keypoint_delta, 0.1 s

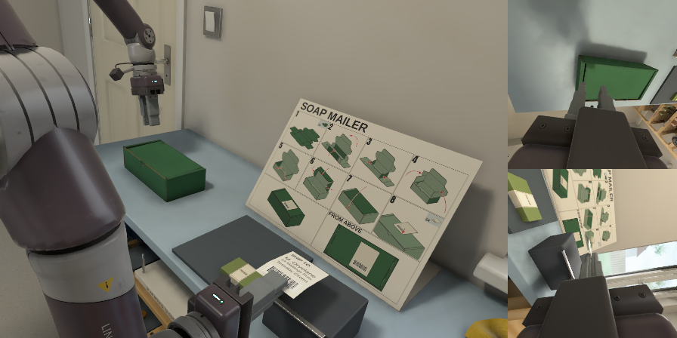R 66 352 373, 68 -1 74, -1 -100 0, 0. L -254 347 966, 17 97 -19, 66 -25 -71, 26. Base. Camera 479, 5 43 90, 99 -11 0

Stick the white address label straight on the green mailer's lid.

R467495554501497499501506500 L499501501501499501501499501 B500500500
